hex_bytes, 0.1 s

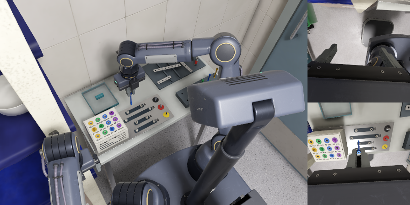R -59 889 621, 0 100 0, 85 0 53, 9. L -195 821 252, 0 100 0, 86 0 52, 110. Base. Camera 1944, 3 84 54, 100 -4 0

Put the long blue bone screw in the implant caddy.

8196A87E2800800800FF6800800800800800800000800800800
